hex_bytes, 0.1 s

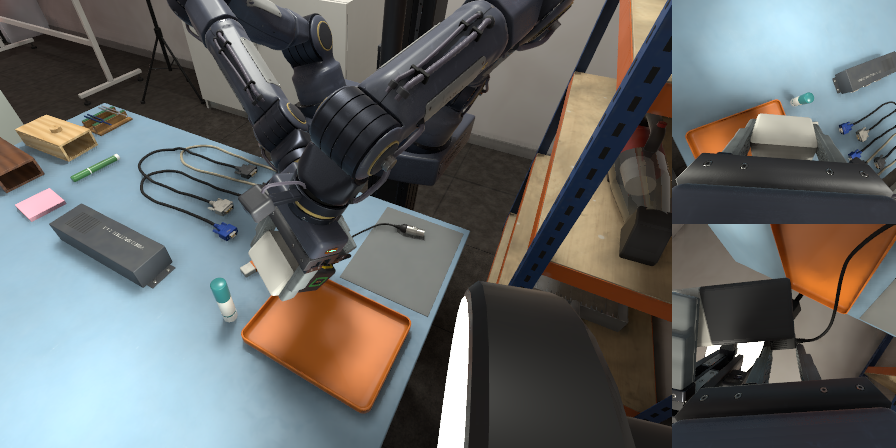R 4 389 351, 43 34 -84, 54 65 54, 34. L -84 387 309, -46 89 -3, -53 -25 81, 75. Camera 561, 0 71 71, 100 0 0

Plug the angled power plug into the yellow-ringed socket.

7EB7FE7FA8007FA80EFFF800800800800800800695
